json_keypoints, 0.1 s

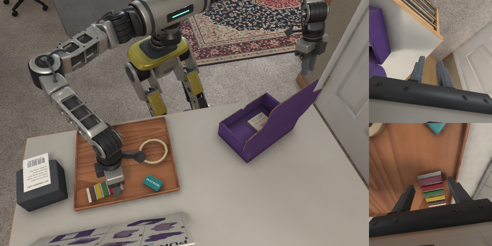R 429 -497 32, -3 -14 -99, 97 -23 0, 71. L 515 284 133, 26 -1 -96, 1 100 0, 26. Base. Camera 858 -523 822, -49 35 -80, 59 80 -2
{"right": {"points": [432.9, -480.5, 150.6, 384.5, -486.2, 31.8, 473.3, -507.6, 31.7]}, "left": {"points": [483.3, 284.4, 248.9, 515.1, 306.6, 133.1, 514.6, 260.9, 133.2]}, "base": [0.0, 0.0, 0.000]}

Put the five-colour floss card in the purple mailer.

{"right": {"points": [433.0, -481.4, 141.6, 384.7, -487.2, 22.7, 473.6, -508.6, 22.8]}, "left": {"points": [483.2, 284.5, 248.5, 515.0, 306.7, 132.7, 514.5, 261.0, 132.8]}, "base": [-0.1, 0.0, 0.000]}
